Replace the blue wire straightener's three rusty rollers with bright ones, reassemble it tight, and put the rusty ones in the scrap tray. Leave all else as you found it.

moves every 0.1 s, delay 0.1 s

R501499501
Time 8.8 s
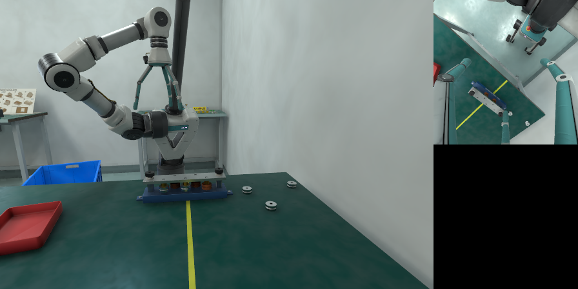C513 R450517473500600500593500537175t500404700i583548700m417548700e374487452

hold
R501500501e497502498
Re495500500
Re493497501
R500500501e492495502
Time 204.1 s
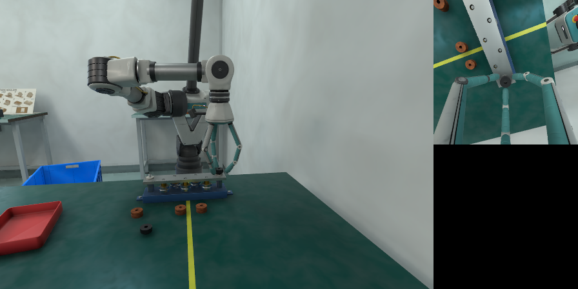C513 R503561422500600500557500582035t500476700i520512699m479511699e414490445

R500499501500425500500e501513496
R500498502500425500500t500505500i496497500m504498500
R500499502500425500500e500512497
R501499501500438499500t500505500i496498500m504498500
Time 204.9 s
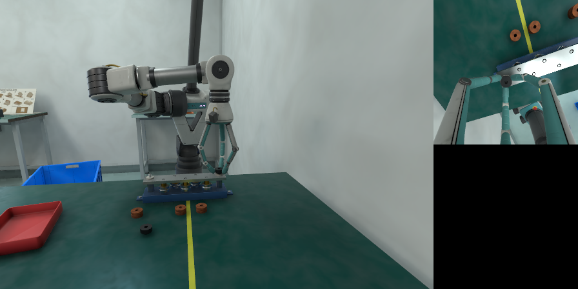C513 R503561422500600500425500567024t500482700i516510700m484509699e414497443

Rt500514496i484490494m513493495
R500499501499504500500t500514496i483489494m513493494
R500499501499525501500t500512496i484490494e500496501
R500499501500548501500
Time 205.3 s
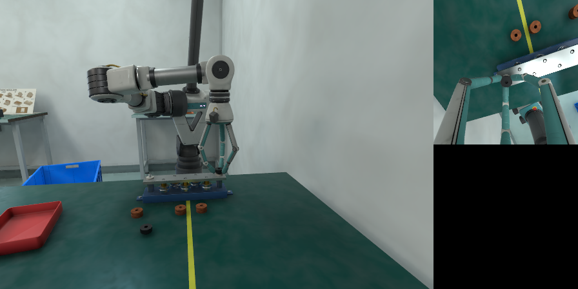C513 R503561422500600500427500568021t500483700i516510700m486508699e414497443

R500499501500566500500e501491502
R500498501500572500500t500514495i483489493m515493494
R500498502500574500500t500512496i484490494m513494495e500489503
R500498502500575500500i484489494m514494495
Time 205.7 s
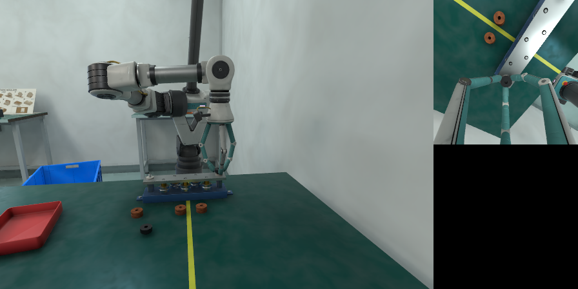C513 R503561422500600500482500598021t500483699i516510699m486507699e414494444

R500498502500575500500t500514495i482488493m516492494e502489503
R500498503500575500500t500516495i480487492m518491493
R501498503500575500500t500517494i479487491m519491492e502487504
R501498503500575500500
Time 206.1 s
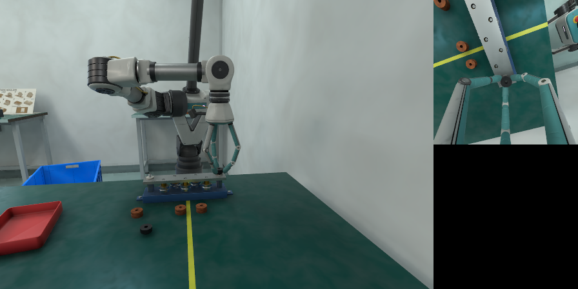C513 R503561421500600500573500568021t500483699i515509699m486507699e413490445

R501498503500575500500e504487504
R501498503500575500500
R501498503500575500500e503486505
R502498503500575500500
